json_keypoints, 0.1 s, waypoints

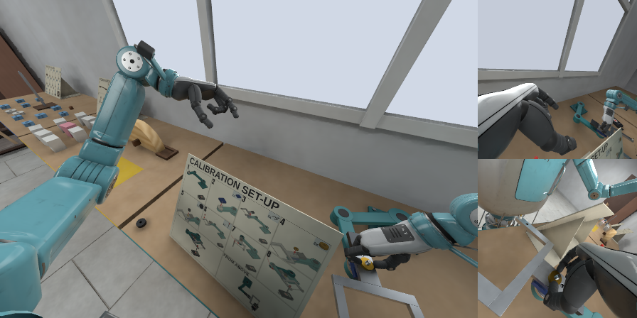R 379 -219 122, -6 -4 -100, -6 100 -4, 12, tips 18 27 107, 18 65 108, 7 44 65. L 500 172 385, -41 -71 -58, -87 50 0, 43, tips 15 -7 124, 15 -87 126, 6 -43 74. Base. Head 17 39. Camera 159 25 552, 75 23 -63, 29 -96 0
{"right": {"points": [386.2, -214.7, 241.5, 379.6, -235.6, 122.4, 377.6, -203.3, 121.2], "thumb": [17.5, 27.4, 106.7], "index": [18.2, 65.1, 108.3], "middle": [6.6, 44.4, 64.7]}, "left": {"points": [548.5, 257.0, 454.3, 472.5, 187.7, 385.0, 526.8, 156.3, 385.2], "thumb": [15.4, -7.2, 124.4], "index": [15.1, -86.7, 125.7], "middle": [6.4, -43.1, 74.0]}, "base": [0.0, 0.0, 0.000], "head": [0.297, 0.677]}

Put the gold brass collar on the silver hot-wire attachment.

{"right": {"points": [386.7, -214.5, 241.1, 380.2, -238.3, 122.1, 378.1, -200.1, 120.8], "thumb": [17.5, 22.4, 106.7], "index": [18.2, 69.2, 108.3], "middle": [6.6, 44.4, 64.6]}, "left": {"points": [549.3, 256.1, 453.7, 472.9, 187.0, 384.6, 527.1, 155.5, 384.7], "thumb": [15.2, -6.8, 124.4], "index": [15.4, -86.5, 125.6], "middle": [6.4, -43.3, 73.3]}, "base": [0.0, 0.2, 0.000], "head": [0.294, 0.678]}
